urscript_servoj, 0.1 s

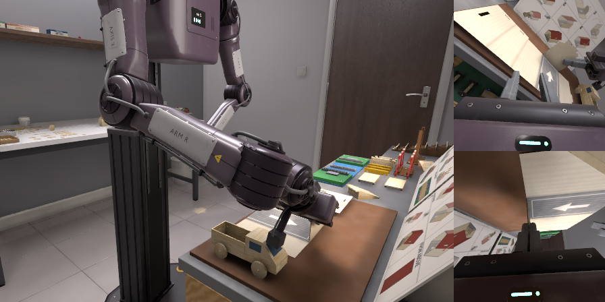R joints 13 16 2 63 -78 -22 169, 484 -129 61, 17 76 -63, -97 23 1, 1. L joints 7 25 -103 83 78 -15 73, 319 33 51, 92 -23 -31, 0 -81 59, 34. Torso joints 803. Base. Camera 533 -703 338, -40 88 -24, 91 42 3
servoj([0.2270, 0.2753, 0.0288, 1.1003, -1.3607, -0.3872, 2.9430]) # right
rq_move(252) # right
servoj([0.1231, 0.4355, -1.8023, 1.4484, 1.3570, -0.2641, 1.2660]) # left
rq_move(176) # left
set_torso([0.803])
set_base([0.000, 0.000, 0.0000])

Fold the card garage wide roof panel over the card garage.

servoj([0.2314, 0.2786, 0.0466, 1.0607, -1.3760, -0.3361, 2.9064]) # right
rq_move(255) # right
servoj([0.0546, 0.4682, -1.7074, 1.4217, 1.3428, -0.1400, 1.4233]) # left
rq_move(183) # left
